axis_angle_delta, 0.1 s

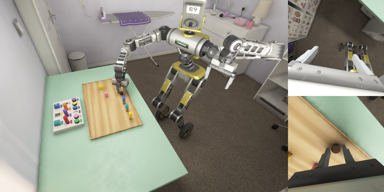R 552 -152 28, 0 0 -100, -53 85 0, 38. L 282 372 297, 0 0 -100, 0 -100 0, 110. Base. Camera 1033 594 781, -52 -54 -67, -74 67 3

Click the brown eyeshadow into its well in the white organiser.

right position: 0.0 0.0 0.0; gripper: 0.1
